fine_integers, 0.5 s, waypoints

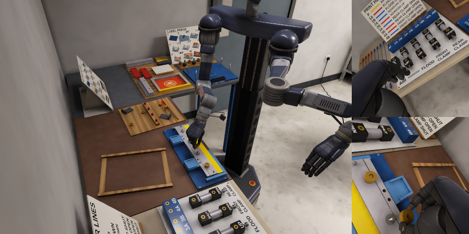R 474 41 96, 0 -1 -100, 99 10 0, 10, tips 15 29 124, 15 62 125, 7 45 63, -10 43 56, -22 42 51. L 401 561 273, 0 0 -100, -92 38 0, 96, tips 15 12 123, 21 -106 124, 4 -106 125, -13 -107 122, -28 -104 102. Base. Camera 1257 632 1014, -58 -55 -60, -68 73 -1
47403,4087,9580,21021,23318,-85,1005,1524,2853,12418,1535,6245,12515,665,4471,6299,-981,4293,5571,-2181,4188,5088,40121,56072,27301,17404,-26096,2,9600,1507,1198,12309,2107,-10565,12424,400,-10619,12530,-1252,-10690,12154,-2812,-10437,10222,0,0,0

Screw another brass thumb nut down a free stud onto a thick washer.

47459,4943,7689,21016,23344,1,0,1616,4021,12122,1699,5177,12201,663,4478,6298,-992,4320,5554,-2146,4187,5086,40094,55994,27355,17409,-26108,7,9600,1507,1197,12309,2107,-10565,12424,400,-10618,12530,-1252,-10691,12154,-2812,-10437,10222,-1,1,-1
